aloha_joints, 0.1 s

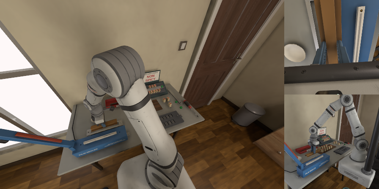R joints -36 22 119 -1 38 125, 424 260 125, 1 0 -100, -100 -2 -1, 21. Torso joints 486. Base. Camera 2 123 724, 70 -24 -67, -33 -94 0
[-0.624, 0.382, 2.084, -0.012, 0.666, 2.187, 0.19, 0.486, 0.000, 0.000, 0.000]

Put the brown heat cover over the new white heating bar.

[-0.745, 0.349, 2.156, -0.003, 0.630, 2.302, 0.14, 0.486, 0.000, 0.000, 0.000]
